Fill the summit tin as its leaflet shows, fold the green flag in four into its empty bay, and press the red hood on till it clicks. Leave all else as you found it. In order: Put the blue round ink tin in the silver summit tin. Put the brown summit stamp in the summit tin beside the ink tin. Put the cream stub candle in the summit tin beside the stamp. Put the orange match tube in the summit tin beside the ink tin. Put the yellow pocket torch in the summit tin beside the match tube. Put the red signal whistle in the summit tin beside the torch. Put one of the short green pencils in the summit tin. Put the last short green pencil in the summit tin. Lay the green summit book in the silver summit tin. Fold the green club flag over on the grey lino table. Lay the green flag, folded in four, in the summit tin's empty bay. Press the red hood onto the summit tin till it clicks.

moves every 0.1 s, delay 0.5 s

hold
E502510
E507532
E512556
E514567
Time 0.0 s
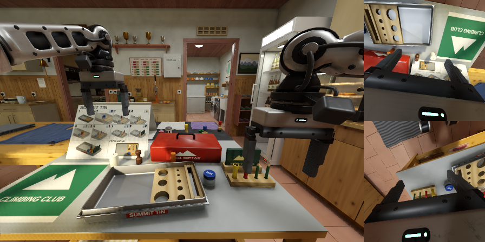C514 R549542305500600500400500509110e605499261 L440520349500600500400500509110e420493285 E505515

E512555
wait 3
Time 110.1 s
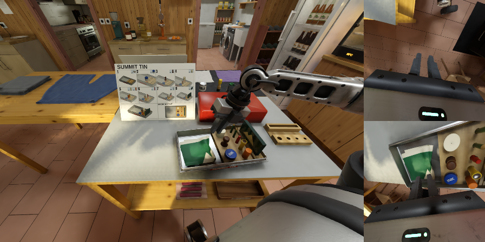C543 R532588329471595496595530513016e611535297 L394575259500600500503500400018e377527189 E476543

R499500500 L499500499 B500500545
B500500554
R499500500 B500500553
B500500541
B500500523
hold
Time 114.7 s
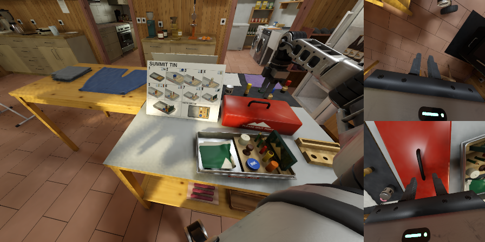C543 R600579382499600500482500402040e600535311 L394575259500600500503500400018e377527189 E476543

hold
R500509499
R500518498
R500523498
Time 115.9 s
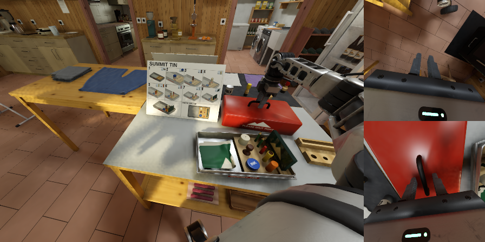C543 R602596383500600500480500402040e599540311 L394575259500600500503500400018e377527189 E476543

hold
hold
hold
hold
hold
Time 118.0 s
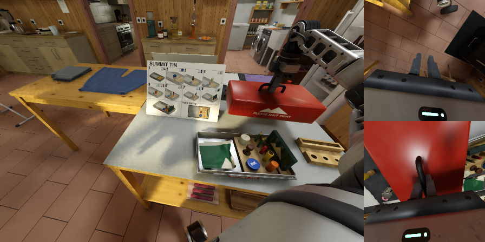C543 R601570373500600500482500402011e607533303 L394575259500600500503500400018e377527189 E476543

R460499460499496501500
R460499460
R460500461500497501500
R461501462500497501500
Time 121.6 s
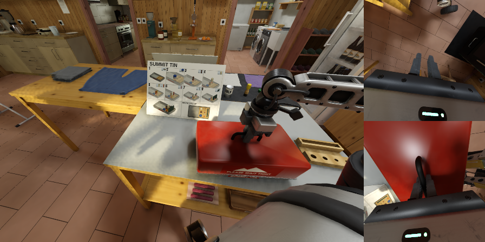C543 R559590322500600501494501400011e619529283 L394575259500600500503500400018e377527190 E476543

R500498500
R500499500500500500523
hold
R500500500
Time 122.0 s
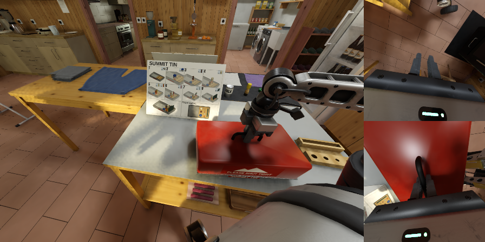C543 R559590321500600500494500400011e619528282 L394574259500600500503500400018e377527189 E476543

hold
hold
hold
Re500496499
hold
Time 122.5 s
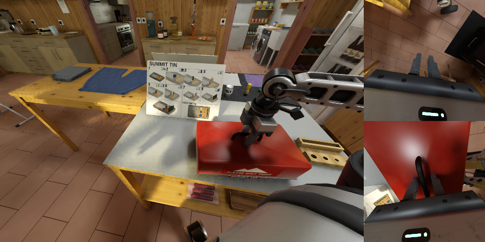C543 R559589321500600500494500400034e619528283 L394574259500600500503500400018e377527189 E476543

Re500491499
Re499490499
Re499489499
Re499489499
Re499489499
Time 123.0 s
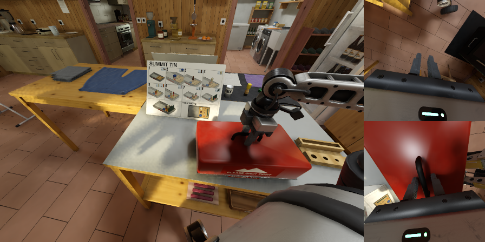C543 R559590321500600500494500400034e619528282 L394575259500600500503500400018e377527189 E476543

Re499489499
Re496467501
Re495462502
Re493460504
R498500501e491462505
Re490467505
Re491473503
R500500500e490473502
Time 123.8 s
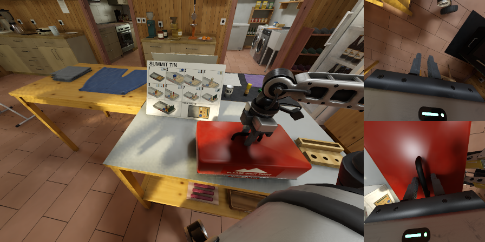C543 R559590321500600500493500400034e619526282 L394575259500600500503500400018e377527189 E476543

Re487471503
R500495499e488473499
R500483499e493479492
R499470499e497483486
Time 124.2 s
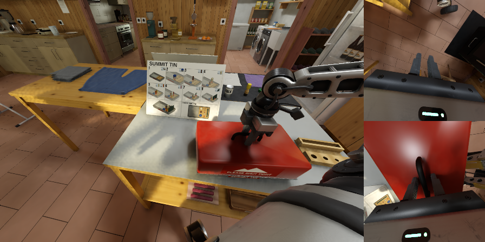C543 R559590322500600500494500400034e616512284 L394575259500600500503500400018e377527189 E476543

R496460499
R487461495
R473469489
R461479484e481481513
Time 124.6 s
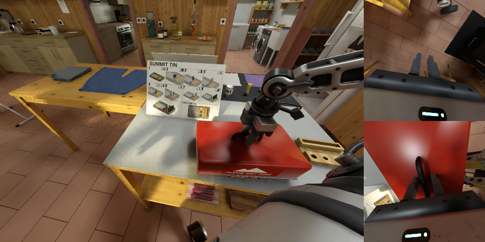C543 R559589321500600500494500400034e611501284 L394575259500600500503500400018e377527189 E476543

R456487483e471473518
R458492484
R466494486
R478496491
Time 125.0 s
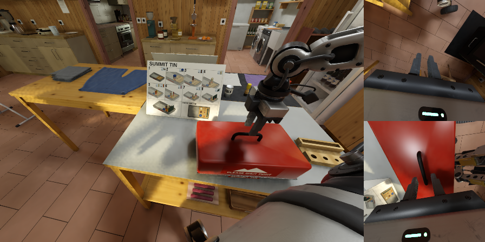C543 R556574321500600501494501400034e610494279 L394575259500600500503500400018e377527189 E476543

R490499496
hold
hold
hold
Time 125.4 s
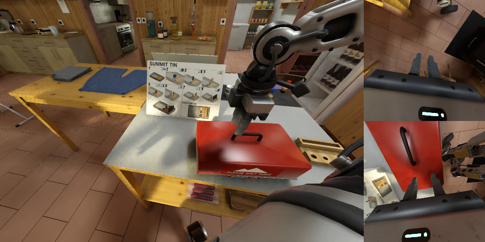C543 R539567314500600500494500400034e599484285 L394575259500600500503500400018e377527189 E476543

hold
hold
hold
hold
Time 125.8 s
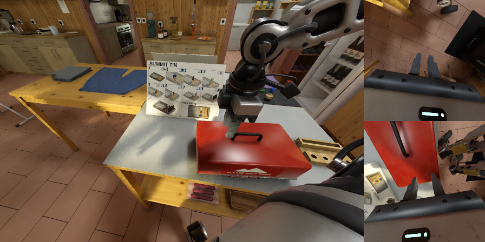C543 R533566311500600500494500400034e594481287 L394575259500600500503500400018e377527189 E476543

hold
hold
hold
hold
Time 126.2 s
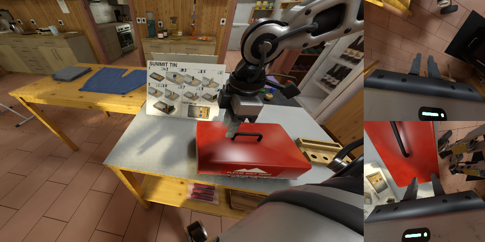C543 R533566311500600500494500400034e594481287 L394575259500600500503500400018e377527189 E476543

hold
hold
hold
hold
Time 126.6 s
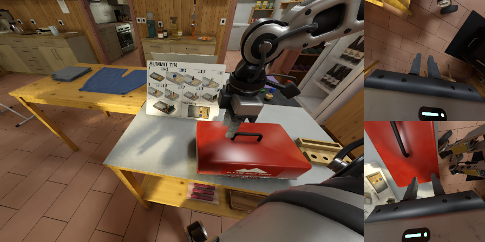C543 R533566311500600500494500400034e594481287 L394575259500600500503500400018e377527189 E476543

done
